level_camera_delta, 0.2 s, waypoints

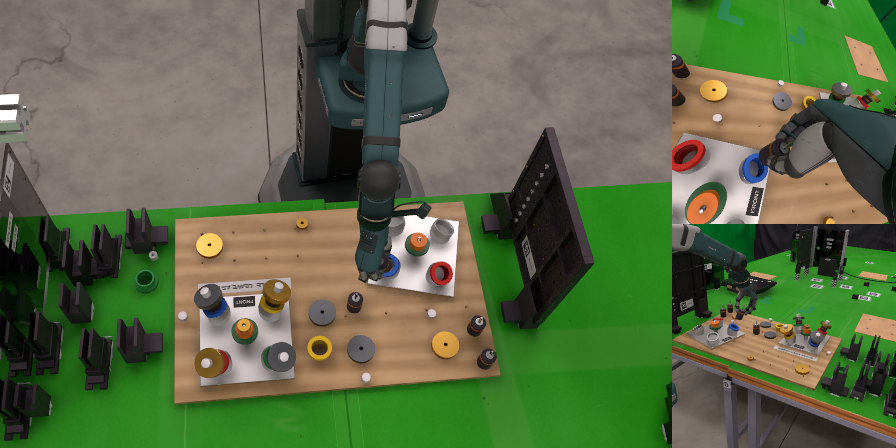R 166 1313 628, 31 92 22, -43 35 -83, 25, tips 15 26 124, 21 65 125, 4 66 125. Base. Camera 1448, 5 88 48, 100 -6 0

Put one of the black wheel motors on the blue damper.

R501517516504504499485t501514497i499490497m500494498
